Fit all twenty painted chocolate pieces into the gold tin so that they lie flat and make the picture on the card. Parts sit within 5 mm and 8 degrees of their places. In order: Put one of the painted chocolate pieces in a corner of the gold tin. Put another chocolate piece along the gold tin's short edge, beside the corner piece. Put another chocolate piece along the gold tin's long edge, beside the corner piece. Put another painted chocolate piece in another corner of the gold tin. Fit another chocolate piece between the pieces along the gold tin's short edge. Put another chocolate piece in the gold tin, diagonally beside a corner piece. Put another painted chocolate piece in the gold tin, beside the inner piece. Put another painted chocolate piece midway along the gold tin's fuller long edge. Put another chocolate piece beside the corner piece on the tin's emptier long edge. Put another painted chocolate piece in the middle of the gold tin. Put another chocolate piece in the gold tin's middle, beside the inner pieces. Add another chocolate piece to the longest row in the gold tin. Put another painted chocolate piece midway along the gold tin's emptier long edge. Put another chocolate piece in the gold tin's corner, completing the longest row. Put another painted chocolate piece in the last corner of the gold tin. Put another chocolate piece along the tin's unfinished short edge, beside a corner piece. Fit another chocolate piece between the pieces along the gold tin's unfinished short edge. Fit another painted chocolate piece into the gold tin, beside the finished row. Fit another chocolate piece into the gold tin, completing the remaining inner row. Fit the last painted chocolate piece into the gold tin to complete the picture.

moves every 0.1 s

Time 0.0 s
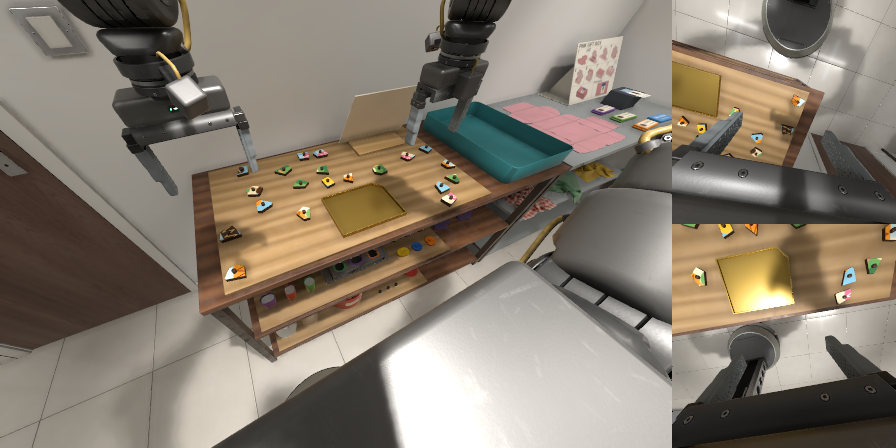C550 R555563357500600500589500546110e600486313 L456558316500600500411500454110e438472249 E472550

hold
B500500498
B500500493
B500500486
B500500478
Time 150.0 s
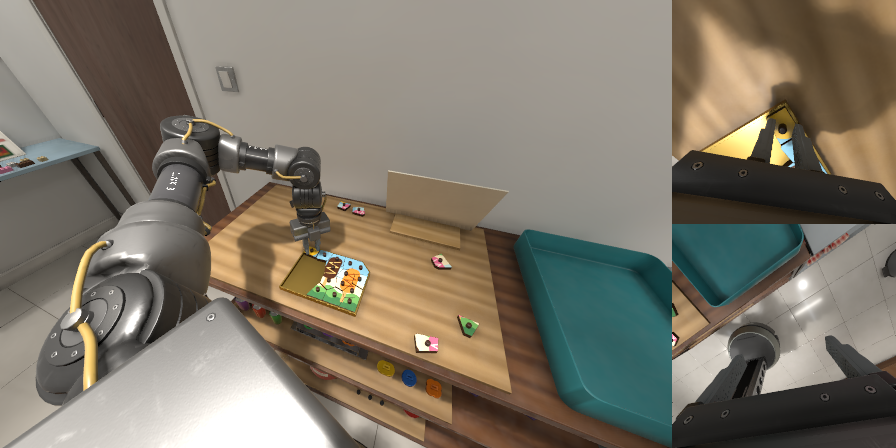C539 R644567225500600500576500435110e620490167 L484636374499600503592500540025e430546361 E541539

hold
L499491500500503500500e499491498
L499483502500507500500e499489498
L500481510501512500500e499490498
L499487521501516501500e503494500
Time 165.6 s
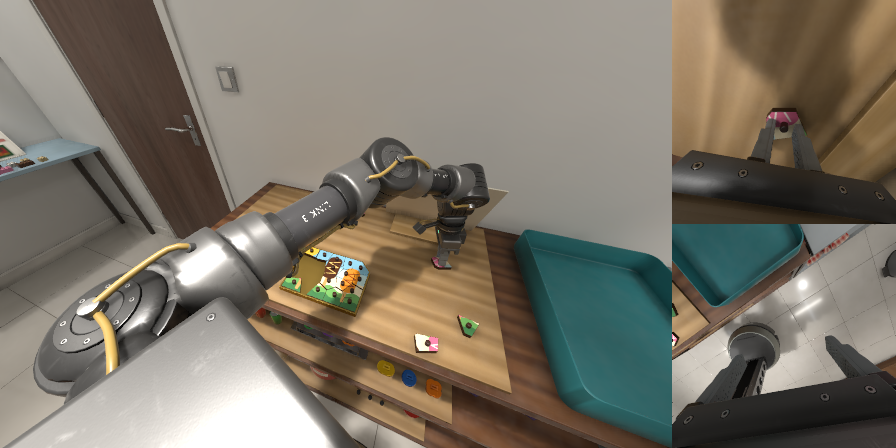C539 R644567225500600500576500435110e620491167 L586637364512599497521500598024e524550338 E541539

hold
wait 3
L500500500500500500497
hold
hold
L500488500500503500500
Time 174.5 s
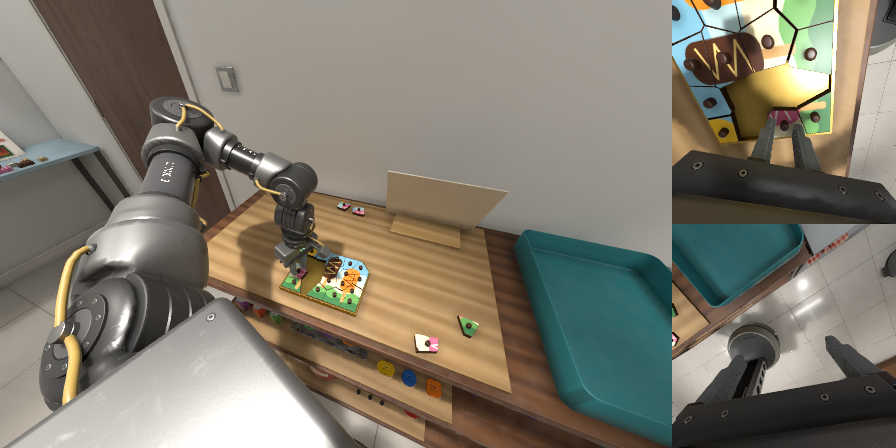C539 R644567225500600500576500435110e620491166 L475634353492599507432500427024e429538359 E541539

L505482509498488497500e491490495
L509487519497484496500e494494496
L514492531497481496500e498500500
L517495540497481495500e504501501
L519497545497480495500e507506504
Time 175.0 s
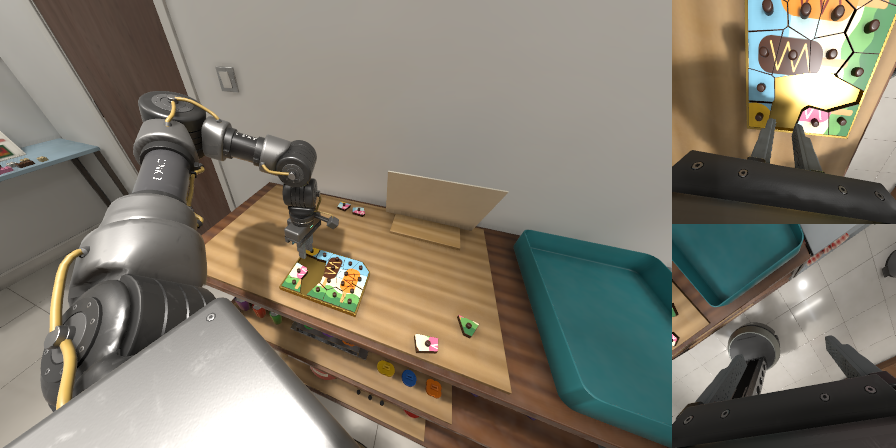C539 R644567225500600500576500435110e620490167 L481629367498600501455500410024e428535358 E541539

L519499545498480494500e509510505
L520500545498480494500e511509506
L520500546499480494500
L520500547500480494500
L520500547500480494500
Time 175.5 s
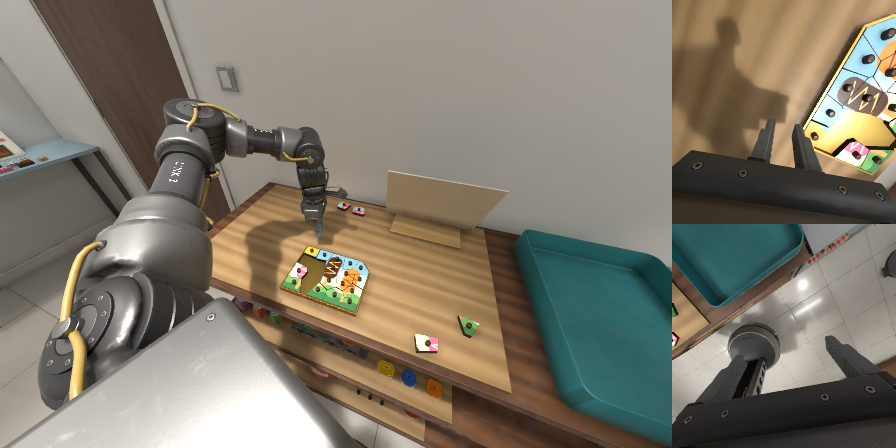C539 R644567225500600500576500435110e620490167 L491629389508600499488500401024e435538361 E541539

L520500546500480493500e520513507
L520500546501480493500
L519500546502480494500
L520499547502480494500
L520500547502480494500
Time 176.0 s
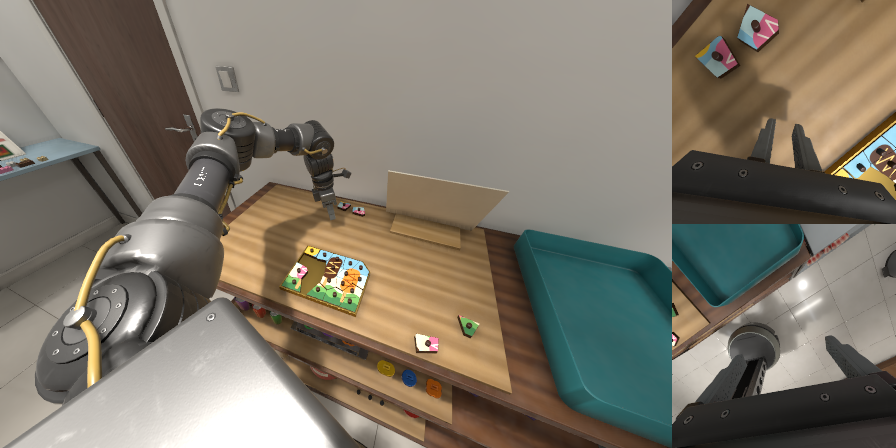C539 R644567225500600500576500435110e620490167 L501629412519598504523499403024e447544364 E541539

L520500547503480494500
L519501547503480495500
L519501547503480495500
L517502543504480495500
L515503537504480495500
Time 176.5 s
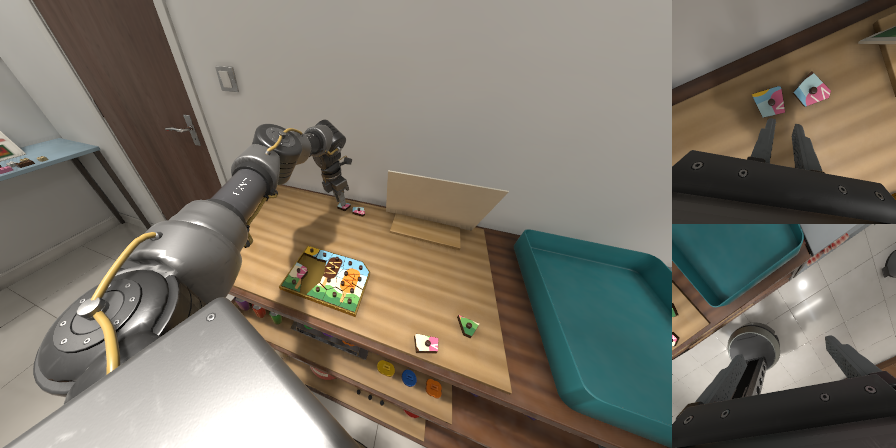C539 R644567225500600500576500435110e620490166 L510629434524596515554499416024e470551364 E541539

L511503529504481496500
L509502521504485497500e522513496
L505503513503491498500e508507498
L502504505e502504501
Le501503500
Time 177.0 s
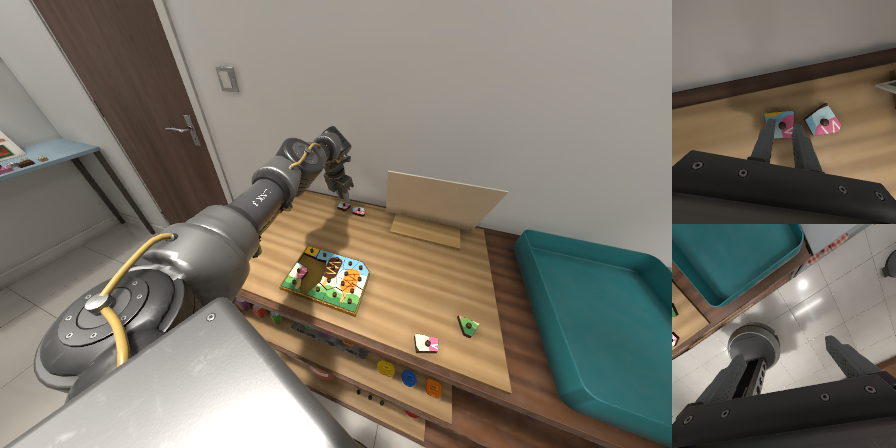C539 R644567225500600500576500435110e620491167 L513631442525594523568500427024e481558363 E541539

L500501501
hold
hold
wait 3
L499500500
hold
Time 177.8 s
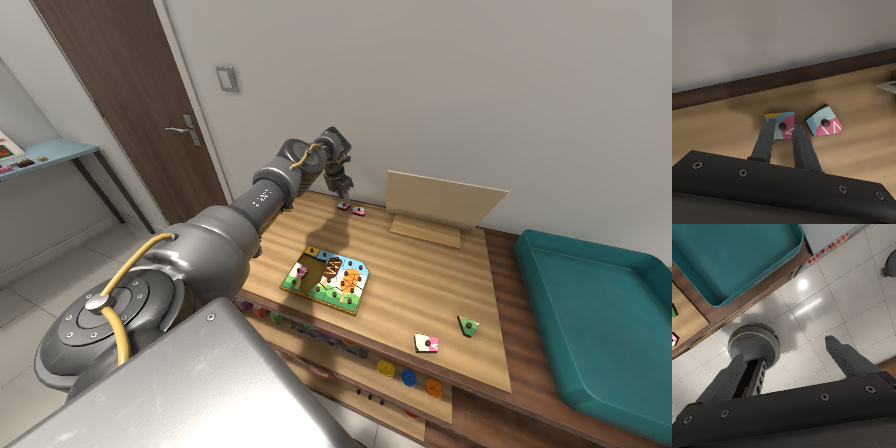C539 R644567225500600500576500435110e620491167 L513631442525594523568500427024e481559363 E541539

hold
hold
L500508500
L500516500
L500518500
L500512501
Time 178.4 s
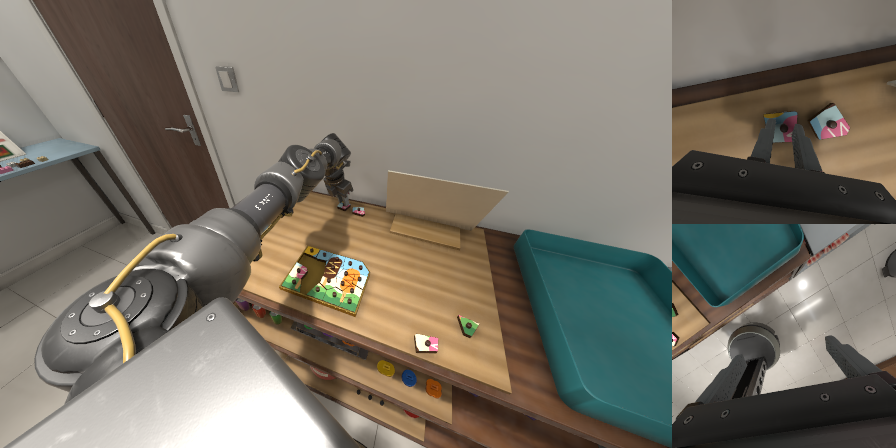C539 R644567225500600500576500435110e620490167 L513636442525594523568500427024e481562362 E541539

hold
hold
hold
L500500500500500500484
hold
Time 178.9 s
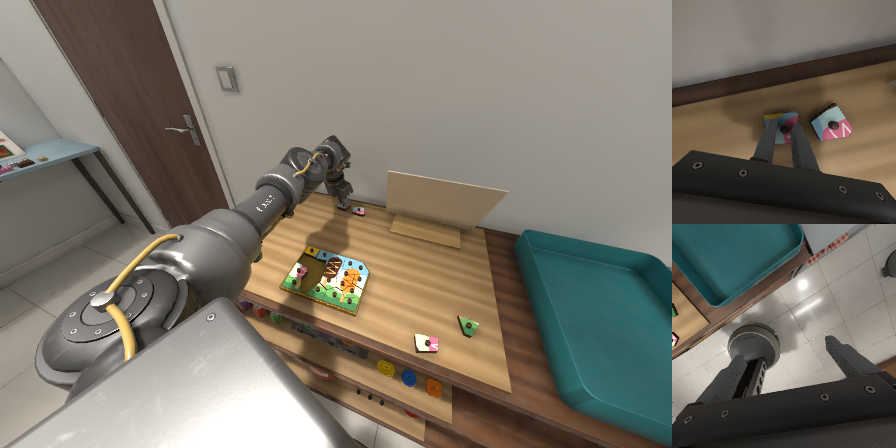C539 R644567225500600500576500435110e620491167 L513637442525594523568500427014e482563362 E541539

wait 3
L500500500500500500497
hold
hold
L500488500500499500500
L499478499500498500500
L496476490e469471507
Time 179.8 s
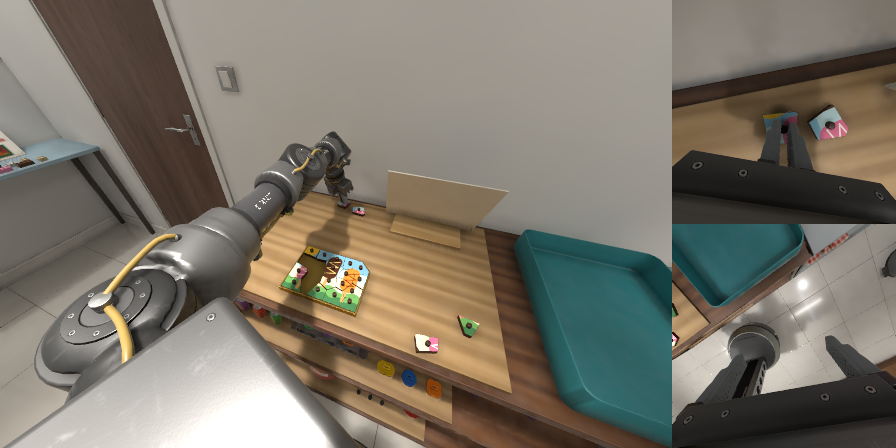C539 R644567225500600500576500435110e620490166 L513633442525594524569500428010e481560362 E541539

L492481480e446470509
L487485470e430474507
L484491463e429481502
L482494456e434489498
L481498451e439495494
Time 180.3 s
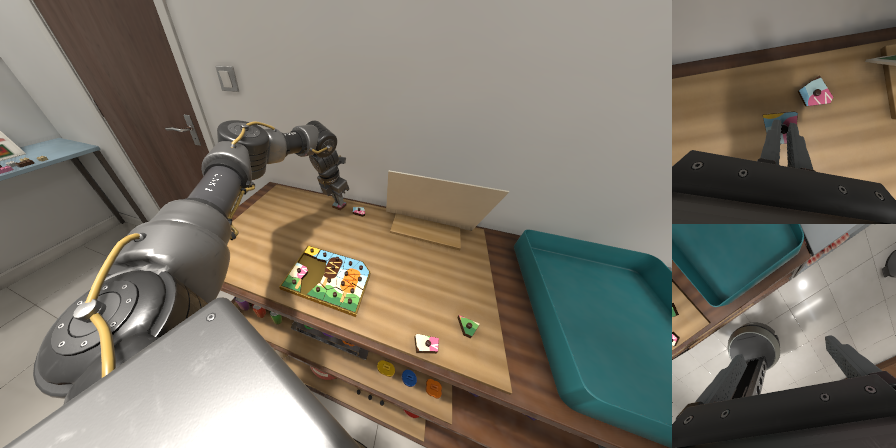C539 R644567225500600500576500435110e620490167 L507627427524594524570501428010e451549365 E541539

L480499448
L479501447
L478501447
L478501447
L478501447
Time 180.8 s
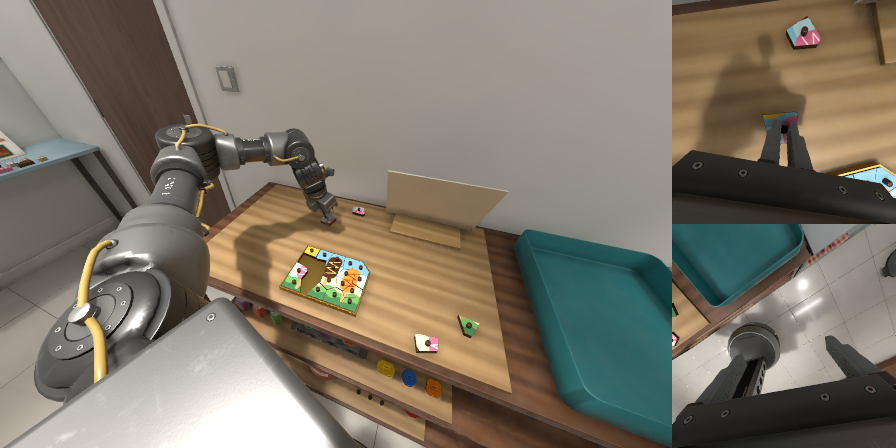C539 R644567225500600500576500435110e620490167 L496626402525594525570501428010e425549360 E541539

L479501447
L479502447
L479502446e473502486
L480503450
L482505455
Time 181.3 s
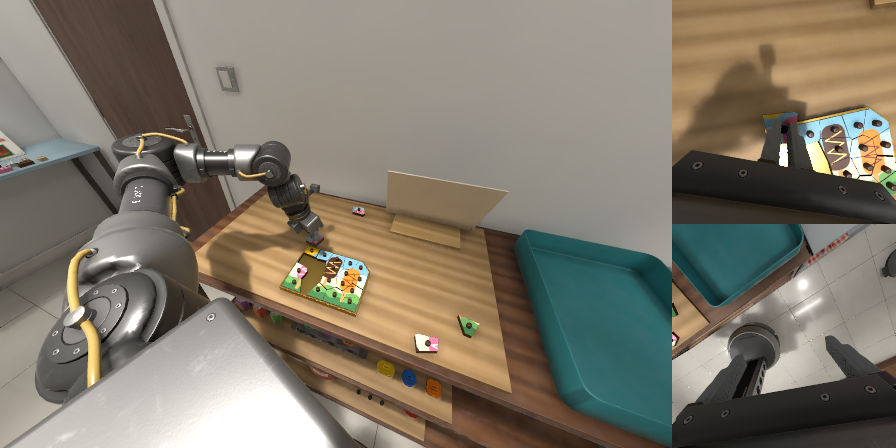C539 R644567225500600500576500435110e620490167 L486626377525594525570501428010e410551353 E541539

L485505463
L489504472
L493504482
L497505491
L499505497
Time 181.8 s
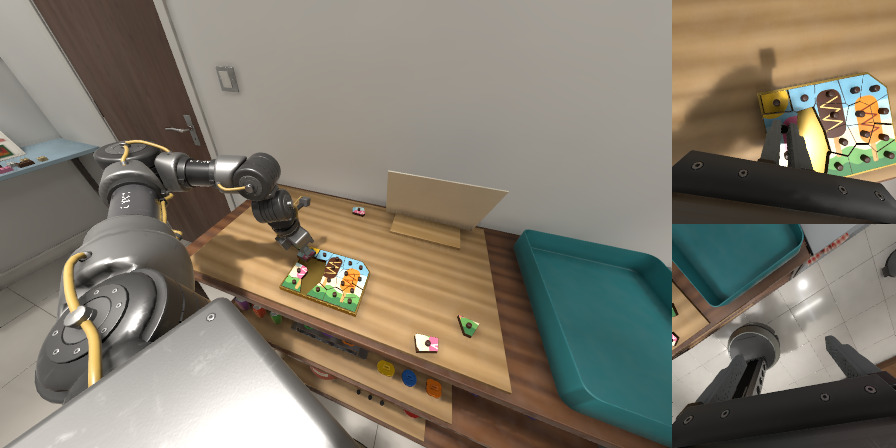C539 R644567225500600500576500435110e620491167 L481628365525594524570500428010e405553350 E541539

hold
hold
hold
L500505500
L500510500
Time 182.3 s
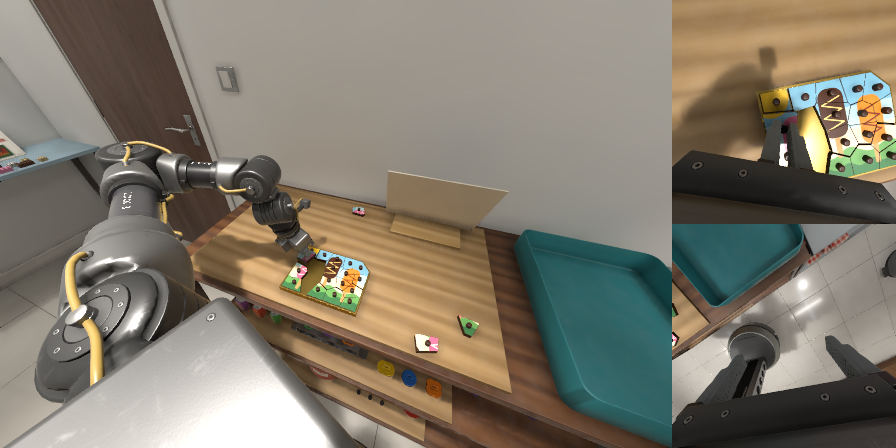C539 R644567225500600500576500435110e620491167 L481630365525594524570500428010e405554350 E541539

L499512500
L499511500
L499510501
L499508502
hold
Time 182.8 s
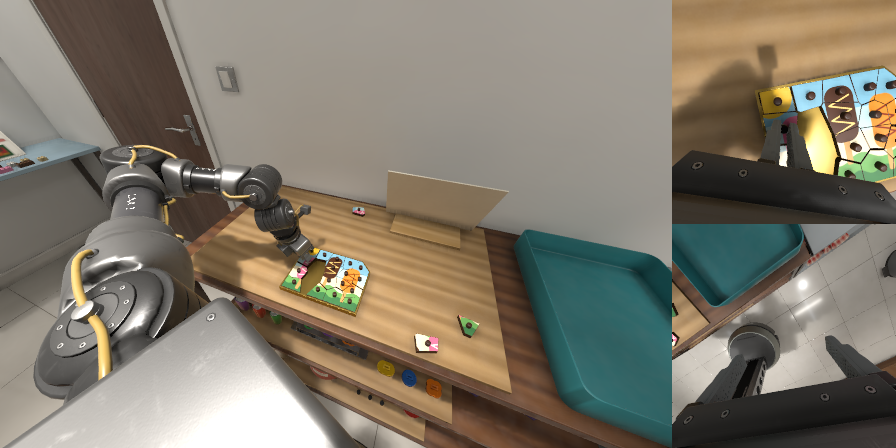C539 R644567225500600500576500435110e620490167 L481635365525594524570500428010e405555350 E541539

L500502500
hold
hold
hold
L500500500500500500514
hold
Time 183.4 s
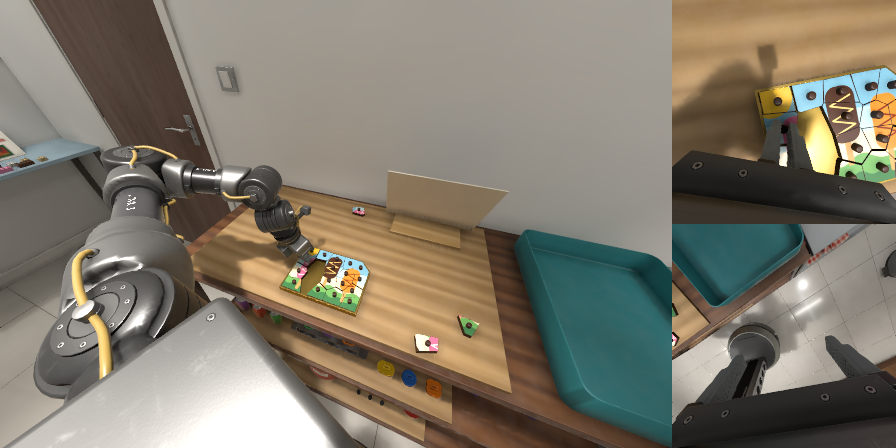C539 R644567225500600500576500435110e620491167 L481636365524594524570500428011e405556350 E541539

hold
hold
hold
hold
L499491500500497500500
L500483502500494500500
